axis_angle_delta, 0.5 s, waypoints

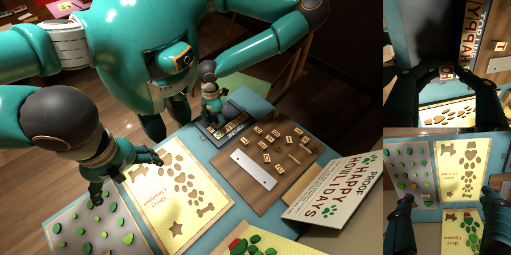R 371 -289 265, 0 0 -100, 0 100 0, 126, tips 0 -75 146, 12 74 147, -12 74 147. L 293 64 46, 25 -1 -97, 97 0 25, 27, tips 0 22 146, 12 -23 147, -12 -23 147. Base. Camera 557 -248 664, -43 32 -85, 63 78 -3

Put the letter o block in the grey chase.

right position: 0.0 0.0 0.0
left position: 0.6 0.0 0.4; rotation: 0.14 -0.93 0.35 0.2; gripper: 4.1; thumb: 0.0 0.7 0.0; index: 0.0 -0.7 0.0; middle: 0.0 -0.7 0.0
base: 0.0 0.0 0.0
